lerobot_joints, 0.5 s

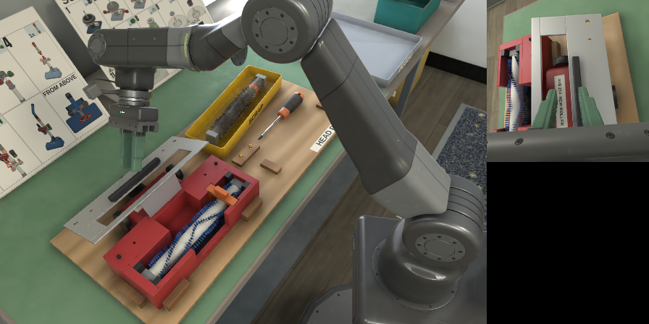R joints 14 50 53 38 89 103, 658 -60 997, -1 63 -77, 85 -41 -34, 28. Torso joints 444. Base. Camera 306 434 1600, 15 -66 -74, -98 -19 -3
{"j1.pos": 13.9, "j2.pos": 49.9, "j3.pos": 52.9, "j4.pos": 37.8, "j5.pos": 88.9, "j6.pos": 103.2, "grip.pos": 25, "t1.pos": 444.3, "forward.pos": 0.0, "left.pos": 0.0, "turn_left.pos": 0.0}

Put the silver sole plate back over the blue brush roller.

{"j1.pos": 13.8, "j2.pos": 53.3, "j3.pos": 47.4, "j4.pos": 38.7, "j5.pos": 91.9, "j6.pos": 106.1, "grip.pos": 25, "t1.pos": 444.4, "forward.pos": 0.0, "left.pos": 0.2, "turn_left.pos": 0.0}
